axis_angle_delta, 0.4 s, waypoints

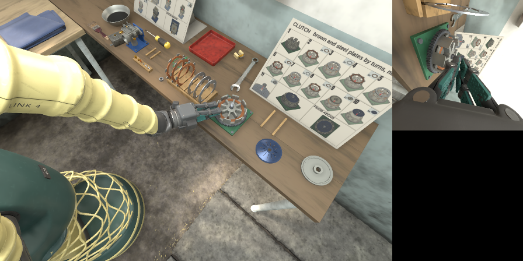R 791 -231 100, 92 -30 -25, 23 -10 97, 5. Base. Camera 507 -465 691, 27 33 -91, 74 -67 -2

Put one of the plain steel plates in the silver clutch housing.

position: -1.7 2.4 1.8; rotation: 0.96 0.11 -0.26 21.7; gripper: 1.4
base: 0.0 0.0 0.0
